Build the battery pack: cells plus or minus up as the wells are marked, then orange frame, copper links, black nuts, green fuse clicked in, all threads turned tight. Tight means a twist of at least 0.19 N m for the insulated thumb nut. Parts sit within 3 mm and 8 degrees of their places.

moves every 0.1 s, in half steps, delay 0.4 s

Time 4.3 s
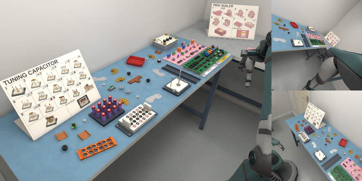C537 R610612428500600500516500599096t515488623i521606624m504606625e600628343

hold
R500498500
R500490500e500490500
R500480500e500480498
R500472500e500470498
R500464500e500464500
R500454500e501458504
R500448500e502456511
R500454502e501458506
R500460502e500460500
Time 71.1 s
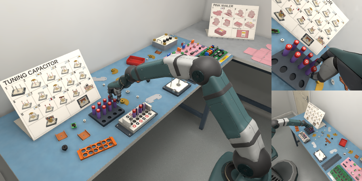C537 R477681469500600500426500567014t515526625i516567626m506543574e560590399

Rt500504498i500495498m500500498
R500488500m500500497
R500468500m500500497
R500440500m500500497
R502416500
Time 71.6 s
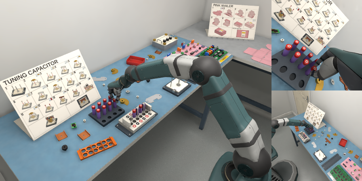C537 R477680469500600500426500567006t515532625i516561626m506543574e560589399

R516416501498506502500m500500497
R540442504495516505500
R564472508492524509500
R578494509490528508500
R585502512490532510500
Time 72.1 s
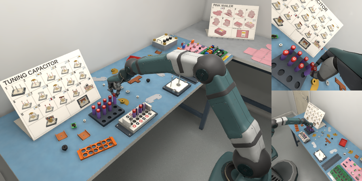C537 R477669469500600500426500567006t515531624i515561625m506544570e562586396

R587504513491534512500
R590504511493534513500
R590504511493532513500
R588506511493532513500
R587506513495534513500
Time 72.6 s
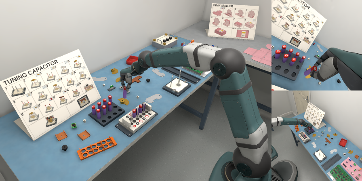C537 R491661470493600495440500580006t515531624i515561625m506544568e573578391

R590506511495532513500
R590506511497532514500
R578520509497528512500
R556542506498520508500
R532566505499510504500
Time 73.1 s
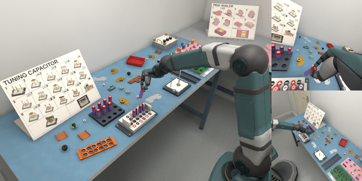C537 R514662473478597493469500595006t515531624i515561625m506544568e585572385

R514582503500504500500
R511572506499496494500
R518546512501490486500
R523524515504484480500
R525512516505478477500
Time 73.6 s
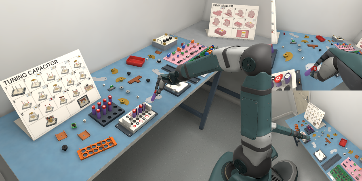C537 R533671474466594498493500600006t515531624i515561625m506544568e589571384

R521512515505474475500
R519514514505474477500
R520514512507474477500
R520516510509472477500
R518522510508476481500
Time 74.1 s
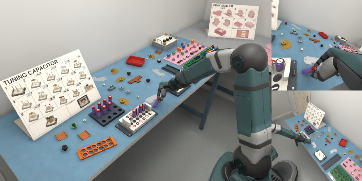C537 R538683477479598497482499598006t515532624i515561625m506544568e587574392

R516528510507482485500
R512530509504486489500
R509528506504492493500
R507518504
hold
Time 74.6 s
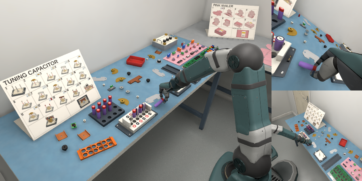C537 R544688481500600500458500591005t515532624i515561625m506544568e586576396

hold
hold
Rt500502500i500499500
Rt500499500i500499500
Rt500498500i500502500
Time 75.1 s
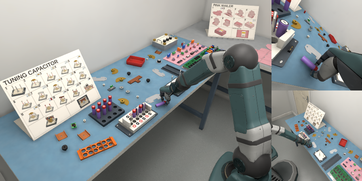C537 R546694482506600503452500588005t515532624i516560625m506544568e585579400

Rt500496500i500504500
Rt500496500i500505500
hold
Ri499503500m500500502
Rm500499503
Rt500499500m500500505
Ri500501500m500500502
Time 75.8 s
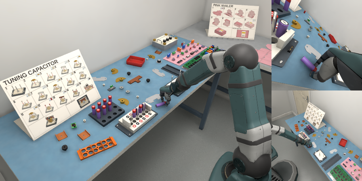C537 R546694482506600503452500588011t515528624i516564625m506544568e585578400

R493500496500498500500m500500502
R480498490500496500500m500501502
R465498482500494502500
R451500473497494503500
R453502473497496505500
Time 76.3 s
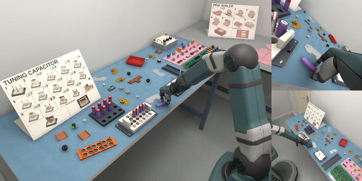C537 R546694482506600504452500588014t515526624i515568626m506543572e585578400

R467504483
R484504490499500504500
hold
hold
R498500500
